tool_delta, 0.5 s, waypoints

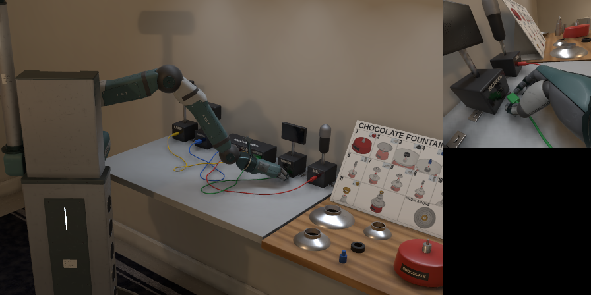R 238 934 2071, 53 60 60, 76 -2 -65, 17, tips 16 24 124, 15 69 126, 7 44 74. Base. Camera 946, 0 37 93, 100 -1 0

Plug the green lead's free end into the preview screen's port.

R499500501500500500483t499507500i500489500m500500500 B500500501
